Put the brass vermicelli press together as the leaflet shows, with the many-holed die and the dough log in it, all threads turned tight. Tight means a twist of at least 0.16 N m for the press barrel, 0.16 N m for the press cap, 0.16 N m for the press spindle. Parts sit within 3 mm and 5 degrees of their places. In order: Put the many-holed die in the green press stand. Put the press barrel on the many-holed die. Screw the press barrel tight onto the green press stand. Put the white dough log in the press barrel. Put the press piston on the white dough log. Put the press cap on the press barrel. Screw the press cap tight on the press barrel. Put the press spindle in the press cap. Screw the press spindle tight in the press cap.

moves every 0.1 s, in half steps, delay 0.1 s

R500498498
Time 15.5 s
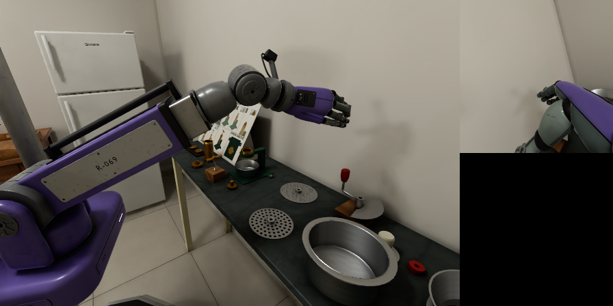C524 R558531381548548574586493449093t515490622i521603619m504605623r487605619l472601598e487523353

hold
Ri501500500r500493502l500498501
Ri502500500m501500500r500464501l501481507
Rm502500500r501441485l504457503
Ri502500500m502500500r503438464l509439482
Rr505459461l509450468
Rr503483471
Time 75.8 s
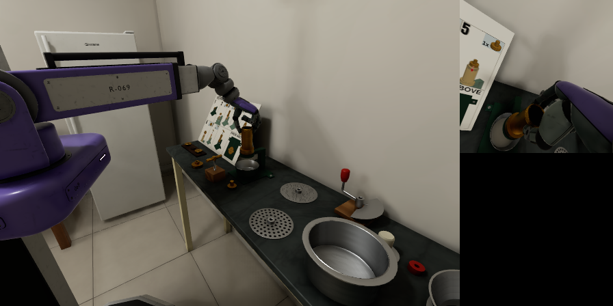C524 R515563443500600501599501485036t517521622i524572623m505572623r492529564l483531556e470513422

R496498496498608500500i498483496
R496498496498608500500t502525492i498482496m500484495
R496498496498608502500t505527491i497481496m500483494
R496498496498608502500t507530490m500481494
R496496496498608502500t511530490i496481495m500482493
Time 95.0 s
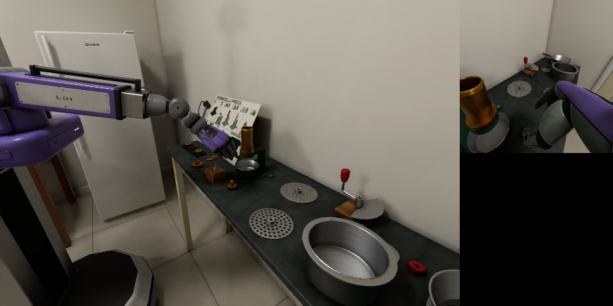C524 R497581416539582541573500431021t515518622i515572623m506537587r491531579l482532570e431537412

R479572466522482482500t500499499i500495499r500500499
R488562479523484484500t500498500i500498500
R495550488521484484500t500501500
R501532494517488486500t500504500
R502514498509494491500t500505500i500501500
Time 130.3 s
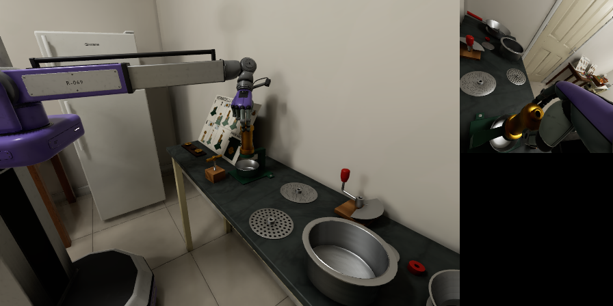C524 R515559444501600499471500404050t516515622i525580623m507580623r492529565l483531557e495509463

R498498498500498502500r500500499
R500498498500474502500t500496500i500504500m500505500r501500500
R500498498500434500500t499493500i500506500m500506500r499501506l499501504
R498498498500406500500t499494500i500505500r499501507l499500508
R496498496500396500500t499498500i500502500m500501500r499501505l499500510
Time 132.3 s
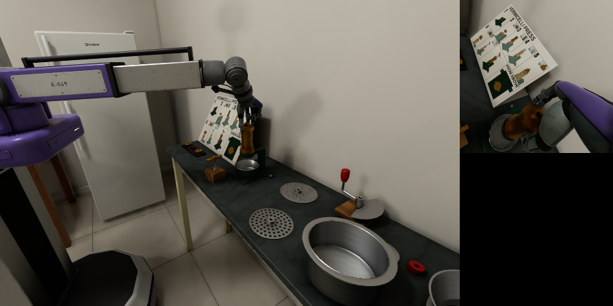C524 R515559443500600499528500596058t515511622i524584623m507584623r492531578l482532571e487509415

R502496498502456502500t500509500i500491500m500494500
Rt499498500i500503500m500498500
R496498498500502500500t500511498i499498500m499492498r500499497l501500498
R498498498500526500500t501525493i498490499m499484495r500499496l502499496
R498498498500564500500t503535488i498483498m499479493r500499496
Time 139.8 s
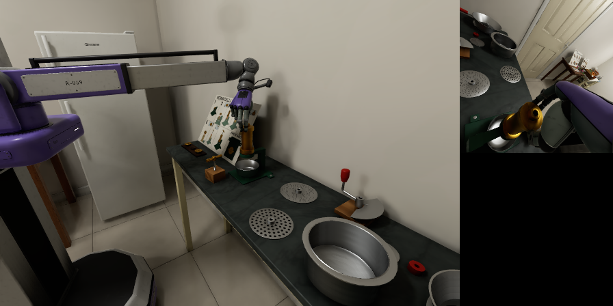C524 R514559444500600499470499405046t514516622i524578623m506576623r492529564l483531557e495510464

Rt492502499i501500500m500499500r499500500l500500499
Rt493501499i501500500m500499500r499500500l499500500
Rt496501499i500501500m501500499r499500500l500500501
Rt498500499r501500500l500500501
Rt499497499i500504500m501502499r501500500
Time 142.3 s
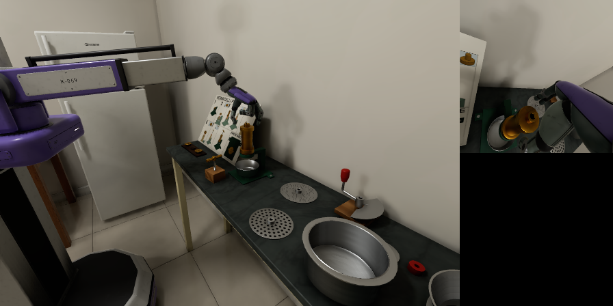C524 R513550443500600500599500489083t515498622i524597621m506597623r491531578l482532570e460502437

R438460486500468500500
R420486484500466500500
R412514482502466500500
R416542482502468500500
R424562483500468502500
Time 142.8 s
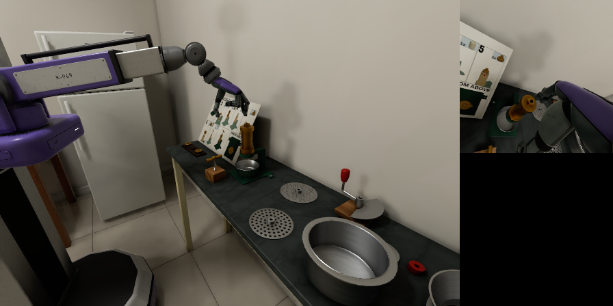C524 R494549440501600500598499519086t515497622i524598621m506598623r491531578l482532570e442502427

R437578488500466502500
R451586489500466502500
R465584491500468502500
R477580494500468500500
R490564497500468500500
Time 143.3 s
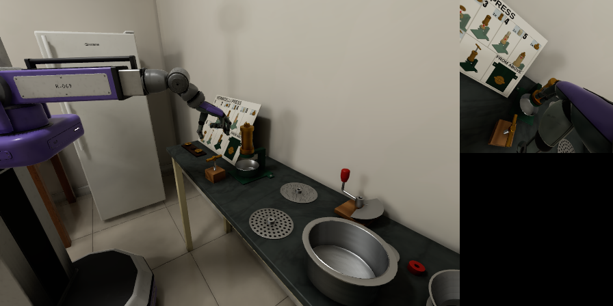C524 R483569437500600500590500544086t515497622i524598621m506598623r491531578l482532570e434519419

R496548496500468500500
R498528496502476502500
R498512498
R498502500500498500500
R498498500
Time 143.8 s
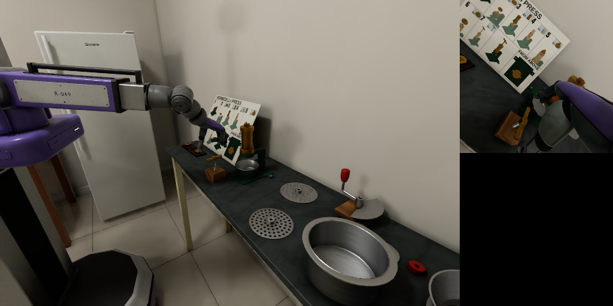C524 R482578437500600500579500561086t515497622i524598621m506598623r491531578l482532570e437525416

hold
R500500498500498500500
R500512498500494500500
R500524498500490500500
R500532498500492500500
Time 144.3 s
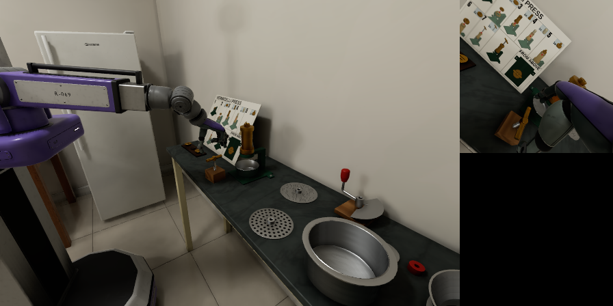C524 R482581437500600500577500564086t515497622i524598621m506598623r491531578l482532570e438527415

R498534498500494500500t500503500i500498500m500497500
R498532500t500503501i500499500m500499500
R500524498500500500500t500508501i499497501m500497500r500499498l501500499
R500514498t500501500i500503499r500500499l501500500
Rt500501500i500499500m500498500
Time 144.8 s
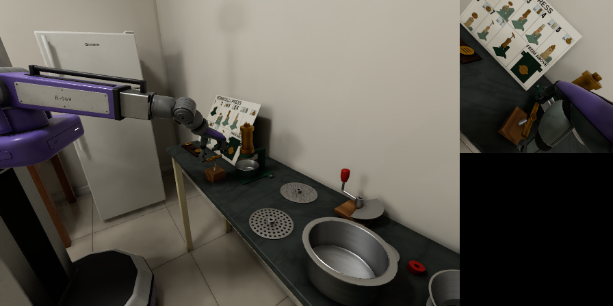C524 R482588437500600500575500566078t515502622i524596621m506595623r491531578l482532570e439533415

R498498500i500501500
Rt500505500i500498500m500497500r500500499l500500499
Rt500501500i500502500m500498500r499500500l500501501
Rt500504500i500499500m500495500r500500501
Rt500505500i500496501m500493500r500500501
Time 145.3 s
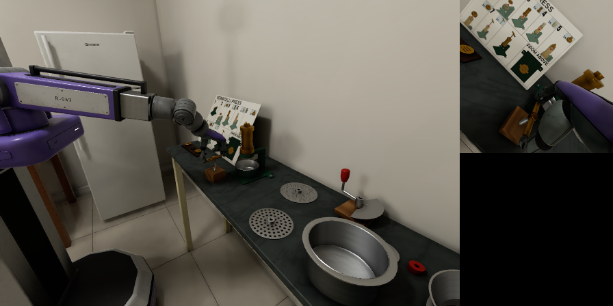C524 R482588437500600500575500566076t515504622i524597621m506592623r491532578l481532570e438533415

Rt500509500i500492502m500490500
Rt500505500i500492502m500499500r500500499
Rt500497500i500491501m500501500
Ri500494500
Rt500501500i500501500m500498500l501500500
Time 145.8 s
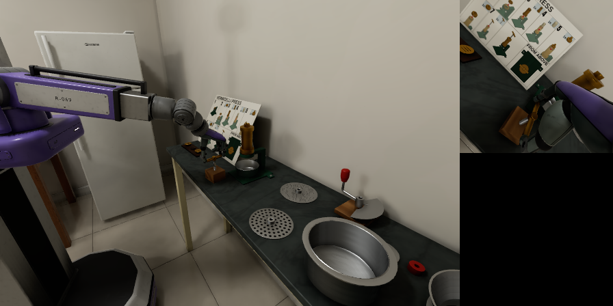C524 R482588437500600500575500566069t515503622i524585623m506590623r491532578l482533571e438533415

Rt501509500i500499501m500494500r500499497l501499498
Rt501514499i499497500m500492499r500499496l502499496
Rt500513499m500492499r500499496
Ri500496500m500491499r500499496l502499496
Rt499511499i500497500m500488499r500499496l501499496
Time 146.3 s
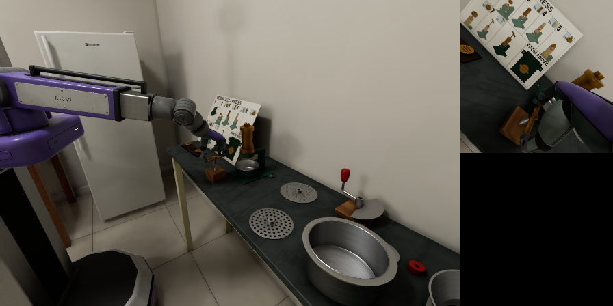C524 R482588437500600500575500566063t516508622i523583623m506590623r492530574l483531566e438533415

Rr500499496
Rm500489499r500499496l501499496
Rm500488499r500499496l501500496
hold
R500484498r500499496l501500498
R500464498m500489499r500499496l500500498
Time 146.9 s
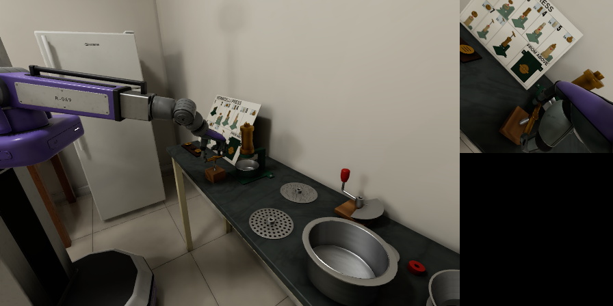C524 R482588437500600500575500566062t516508622i523581623m506590623r492529569l483530560e439532415

R498440498
R498420498500502500500r500500496l500501499
R502416500500512500500
R506426501500526500500
R510436503500536500500
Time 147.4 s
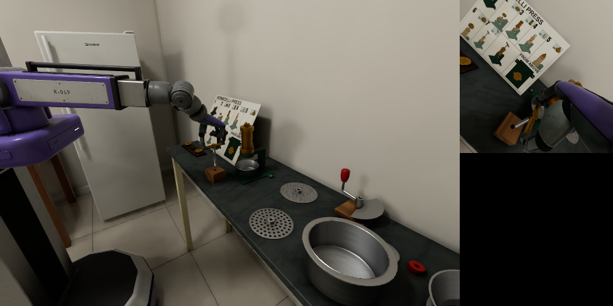C524 R482571437500600500579500561062t516508622i523581623m506590623r492528565l483531557e437518416

R514438503500540500500
R520440502500540500500
R522440502500540500500t498510499m501488499r500501497l501500500
R524442504500540498500
R526442503500540498500
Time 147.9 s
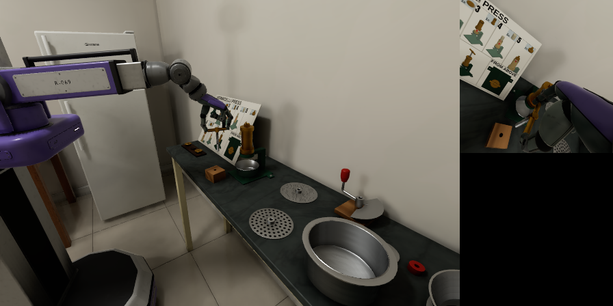C524 R488554438499600500597501526062t515508622i523581623m506590623r492529564l483531556e437505424

R529444505500540498500
R531444505500540500500
R533444505500538500500
R535446505500538500500
R535448507500540500500
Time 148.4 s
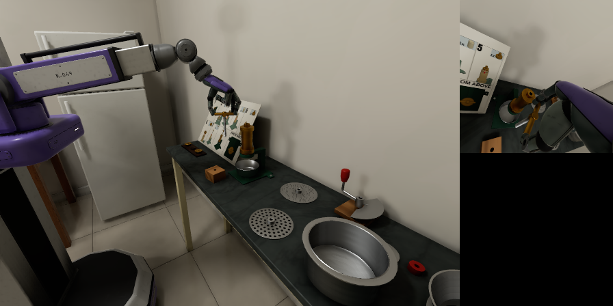C524 R496540440500600501600501491062t515508622i523581623m507590623r492529564l483531556e444493433

R535448505500540500500
R537448504500540498500
R537450506498538498500
R537454506498540500500
R535462505500538500500
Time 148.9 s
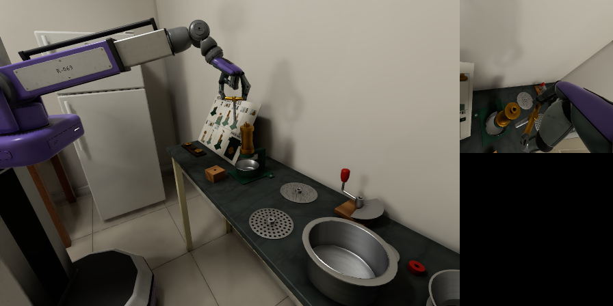C524 R506527442500600500590500456062t515508622i523581623m507590623r492529564l483531556e456483444

R532468503500538500500
R528474503500540500500
R524484504500540500500
R520494504500540500500
R514504501500538500500
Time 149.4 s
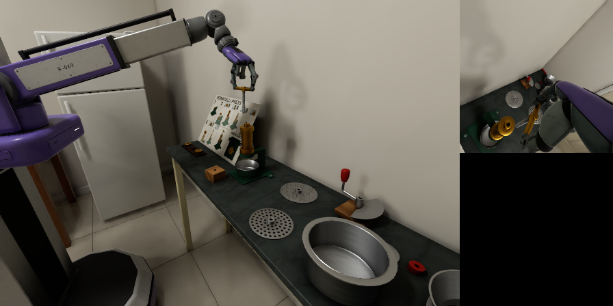C524 R514522443500600501568501427062t515508622i523581623m507590623r492529564l483531556e468478453

R508510499498538500500
R502508498498528500500t500510499m500489499
hold
hold
hold
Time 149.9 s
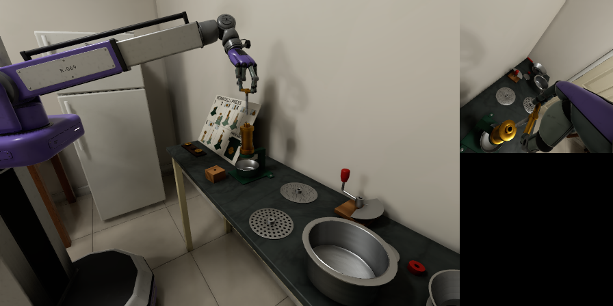C524 R515524443500600500553500415062t515508622i523581623m507590623r492529564l483531556e474479457

hold
R500504498
R498510498
R498512498
R498510498
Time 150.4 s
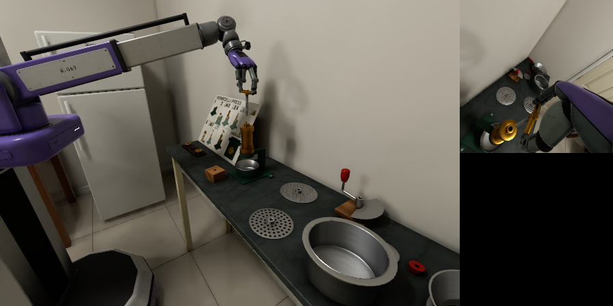C524 R515526443500600500553500415062t515508622i523581623m507590623r492529564l483531556e474481457

R498504498
hold
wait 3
R496504498502498498500
R496510498504494498500
R496516498504494498500t500510499m499488499
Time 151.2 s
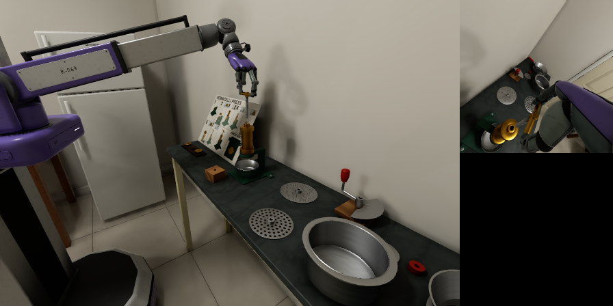C524 R515529443501600501555500416062t515508622i523581623m507590623r492529564l483531556e473483456

R498518498504496498500
R498518498
R498518498
R498518498
R498514498
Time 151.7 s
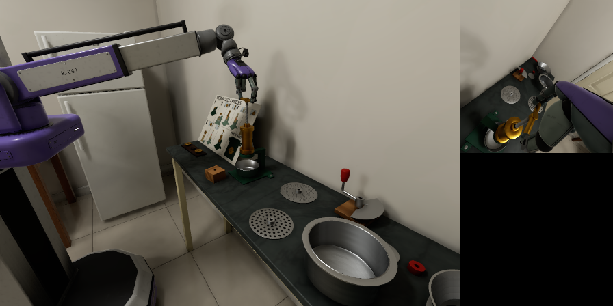C524 R515534444502600503556501417062t515508622i523581623m505590623r492529564l483531556e472488455

hold
hold
R498502496498500502500
R498502496496506502500
R498504496496534502500t497511499m501489499
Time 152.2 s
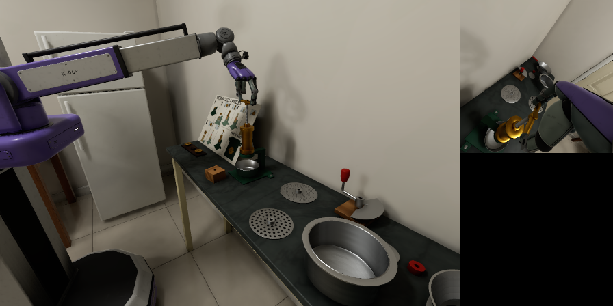C524 R515534444501600501553500415062t517508622i523581623m506590623r492529564l483531556e472488456

R498504496498566502500
R498502496500586502500
R498504496500582502500t497508499m500492499r500500499
R498504496500554502500t499503500m500497500
Rt501500500m499500500r499500500l499500500
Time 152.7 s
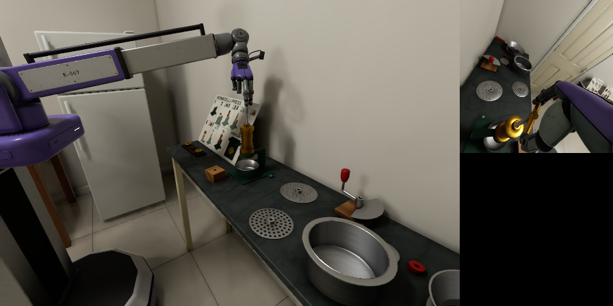C524 R515535444501600500499500400062t516508622i524581623m507591622r492529564l483531556e487488463

Rt501499500i500501500m499500500r499500500l499500500
Rt500499500i500502500m500501500r500500499l501500500
R498500496500502500500t500499500r501500500l501500500
R498498496t500497500i500504500m500503500
Rt499493500i500511499m500506501r500500503l500500502
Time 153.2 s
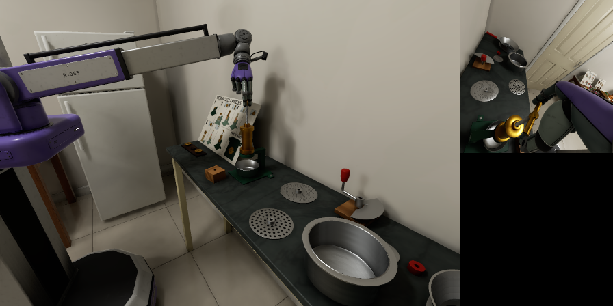C524 R515535444501600500496500400067t517506622i524583623m507592623r493529564l483531556e488488463

Rt499489499i499517497m500509500r499500503l500500509
Rt499493500i499518496r499501509l500500507
Ri500508498m500503500l500501510
Rt499500500i500501500m500499500r499501504
Ri500497501m500498500r499501503l500501505
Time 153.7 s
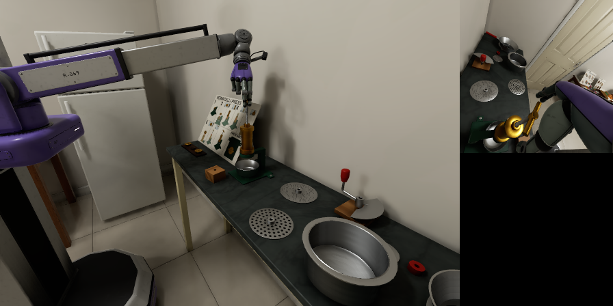C524 R515535444500600500496500400088t515497622i524600620m507600623r492530574l482531567e488489463

Rr500501503l500501504
Rr500501503l500501502
Ri500499500l500501502
Rl500501502
hold
R489498495
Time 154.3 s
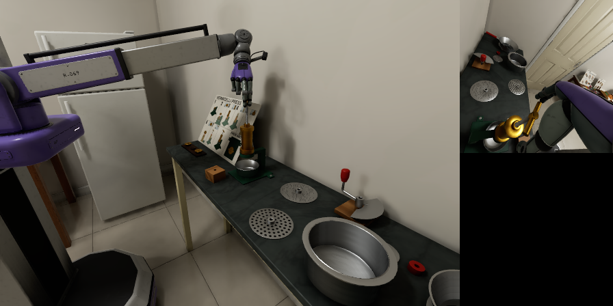C524 R515535444500600500496500400086t515497622i523597621m507599623r492531578l482532570e488489463

R473498491
R470498481
R481498468
R501498468
R518498482
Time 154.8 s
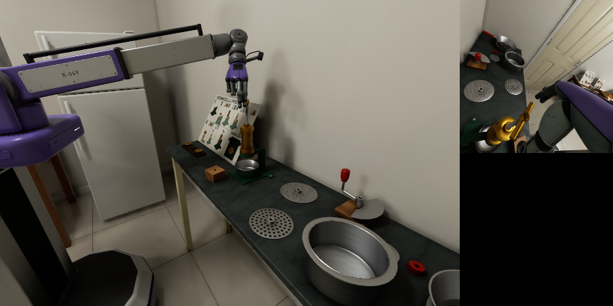C524 R512535438500600501496501400086t515497622i523597621m507599623r492532578l482532570e484489458

R533498491
R547500487
R547500471t502500500
R535500450t503500500
R510498441
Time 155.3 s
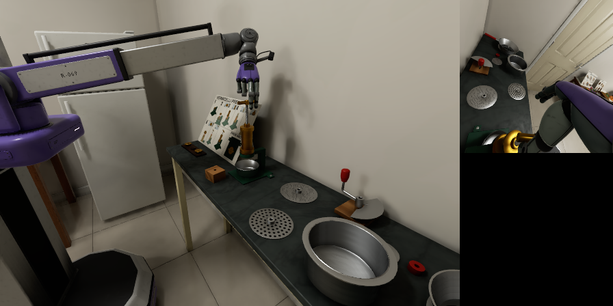C524 R522536431500600500496500400087t514496622i523597621m507599623r492532578l482532570e494489454

R484498437t503501500
R459498452t502502500
R443498471
R440500498t499502500
R444500524t497502500
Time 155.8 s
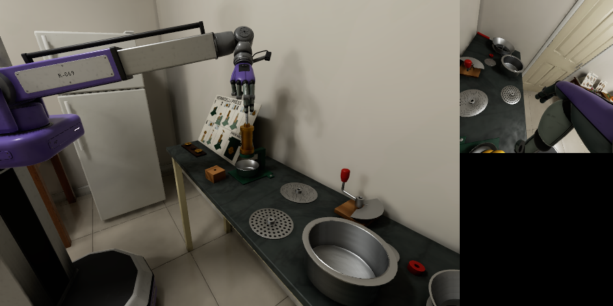C524 R512536424501600501496501400085t519497622i523597621m507599623r492532578l482532570e484489446

R460500544t496501500
R484500558t495500500
R510500557t495498500
R535500549t497496500
R551500527
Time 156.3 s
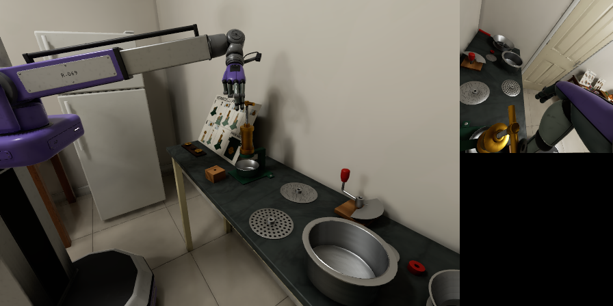C524 R512536437500600500496500400083t512499622i523597621m507599623r492532578l482532570e483490457

R558500500t501496500
R554500475t502496500
R538498452t503498500
R514498440t504500500
R488498437t505501500
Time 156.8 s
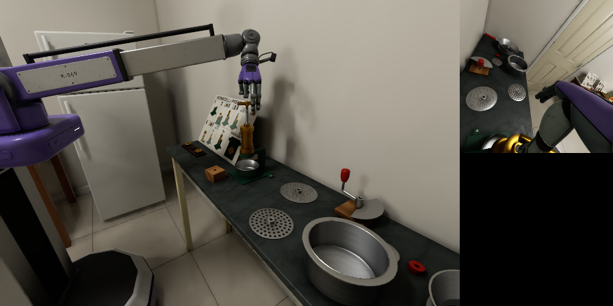C524 R522537430500600500496500400089t513494622i523597621m507599623r492532578l482532570e494490452

R465498449t504502500
R447498467t502503500
R439500492t499503500
R439500518t497503500
R456500540t496502500
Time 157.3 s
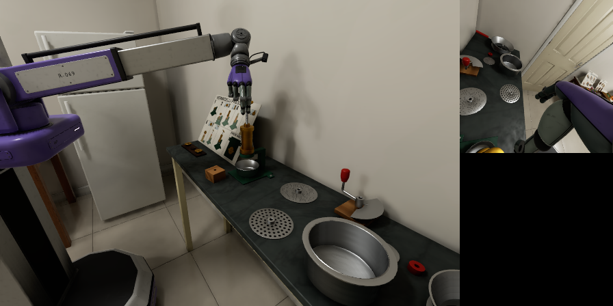C524 R510537425501600501496501400085t519498622i523597621m507599623r492532578l482532570e482490447

R479500556t495500500
R506500560
R531500551t496497499
R549500531
R559500504t500496499
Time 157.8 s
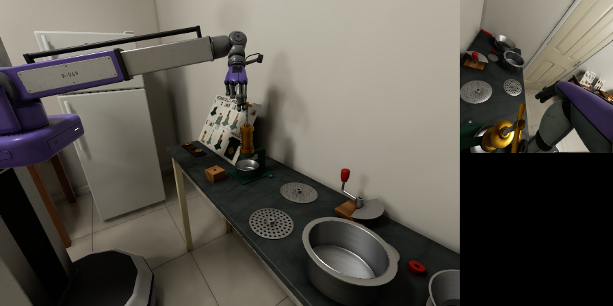C524 R513537438500600500496500400083t512499622i523597621m507599623r492532578l482532570e486491458

R554500479t502496500
R542498456t504497500
R519498444t505499501
R494498438t505501501
R469498445
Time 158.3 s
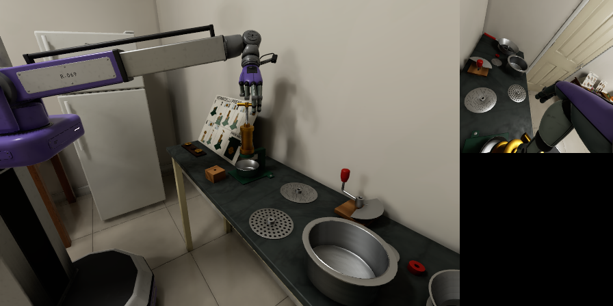C524 R521538428500600501496501400089t515494622i523597621m507599623r492532578l482532570e494491450

R448500461t502503500
R438500486t500504500
R441500514t498504500
R456500538t496502500
R473500555t495501500
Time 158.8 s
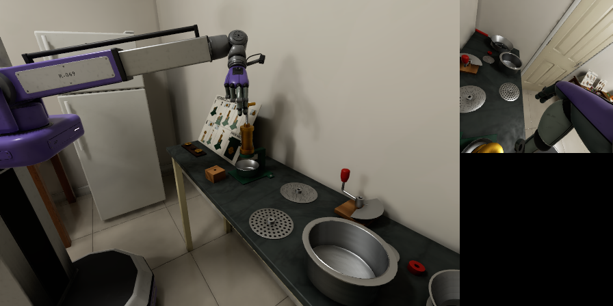C524 R508538428501600500496500400083t518500622i523597621m507599623r492532578l482532570e481491448

R498500559t495499500
R525500554t496497500
R546500536
R557500513t500496499
R557500484t502496499
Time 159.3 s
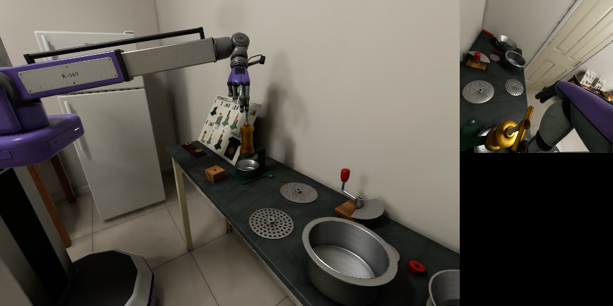C524 R515539438500600500496500400084t511498622i523597621m507599623r492532578l482532570e488492458

R546498459t504497499
R525498443
R500498438t505500500
R473500444t503501501
R452500456t502502501
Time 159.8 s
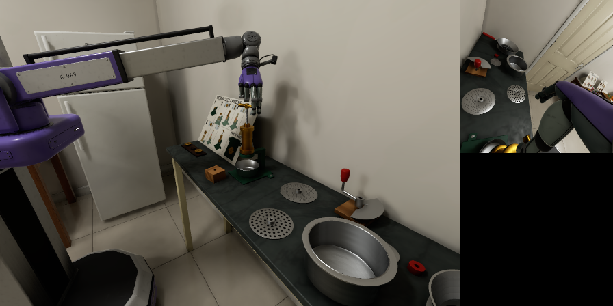C524 R518539425500600501496501400089t517494622i523597621m507599623r492532578l482532570e492492448

R440498480t500503501
R438498508t498504500
R449500531
R468500541t496501500
R486500542t496499500
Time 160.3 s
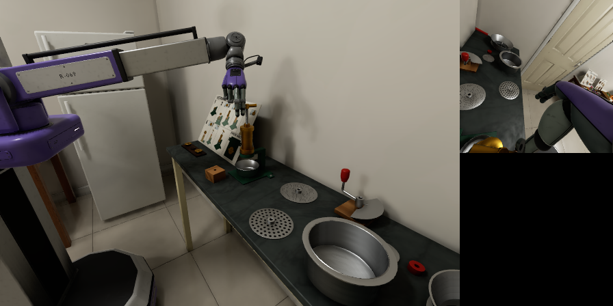C524 R507539428501600500496500400083t518500622i523597621m507599623r492532578l482532570e480492450

R502498538t496498500
R509498529
R512500521t498496499
R512500517t500492499
R509500513t502489499
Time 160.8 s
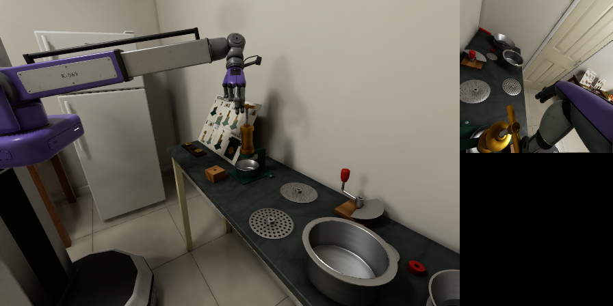C524 R509539435500600500496500400076t510507622i523597621m507599623r492532578l482532570e482492456

R509500511t504486499
R507502509t506483498
R507502507t508480498
R507502507t510479497
Rt511477497
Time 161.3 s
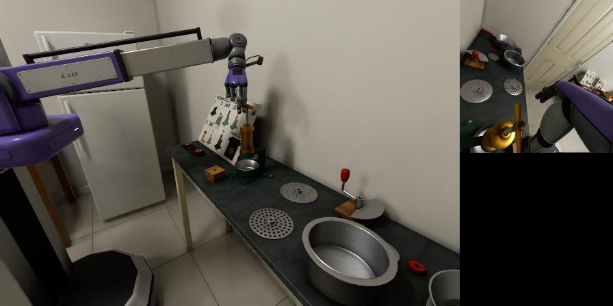C524 R510539436500600500497500400079t508504622i523597621m507599623r492532578l482532570e483492457

Rt513477496
Rt514478496
Rt515478495
Rt516478495
R501500506t517480495
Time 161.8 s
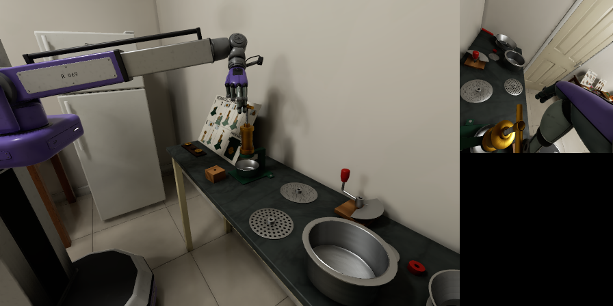C524 R510539436500600500497500400080t510503622i523597621m507599623r492532578l482532570e483492457

R489498495t518480495
R481492486t518481495
R485478487t516483495
R491464493500500496500
R492454497501496486500t509491497
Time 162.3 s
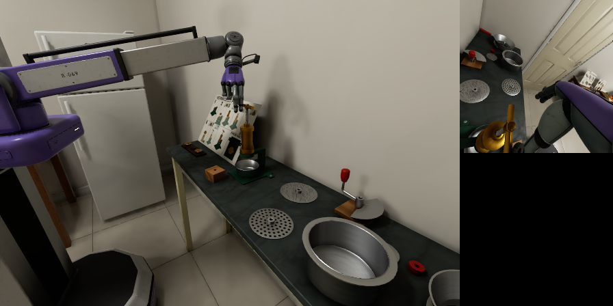C524 R507536434501600500498500400093t526487619i523597621m507599623r492532578l482532570e479489455

R481450494500490476500t497501501
R461446490501488472500t489510504
R445448487501486470500t487512504
R434458486503486470500
R432468486503486470500t496504501
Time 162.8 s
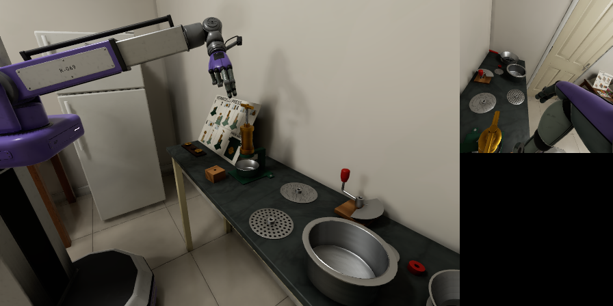C524 R496522432528596503510501401087t516496622i523597621m507599623r492532578l482532570e455481451

R436478486503486470500t498502500
R445486487505486469500t499501500
R455492488505486469500
R465496491505488471500
R479498494504492482500
